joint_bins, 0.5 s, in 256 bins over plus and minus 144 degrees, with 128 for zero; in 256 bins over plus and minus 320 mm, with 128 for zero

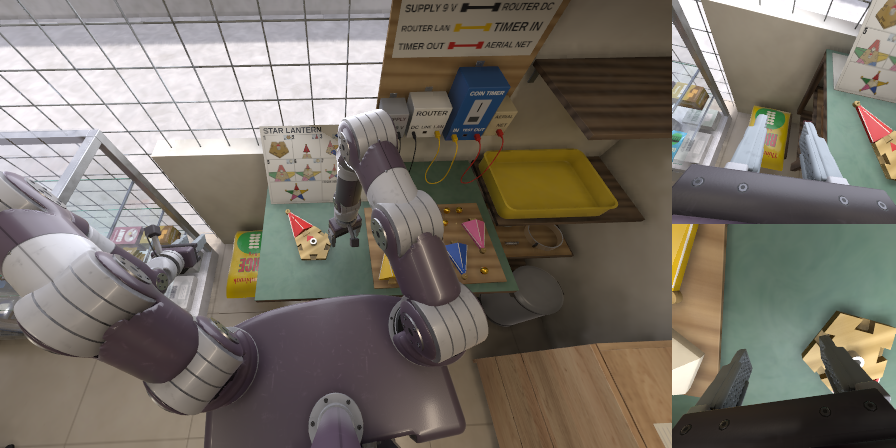R joints -13 65 -3 111 3 6 -7, 420 -107 75, 1 1 -100, -30 95 0, 80. L joints 43 35 32 120 -45 -57 174, 418 345 200, 78 -7 -62, -9 -100 0, 40. Torso joints 811. Base. Camera 9 -10 890, 50 -8 -86, -16 -99 0

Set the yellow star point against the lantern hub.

136 125 132 136 126 120 129 216 128 128 128 128 128 128 128 108 128 128 128 128
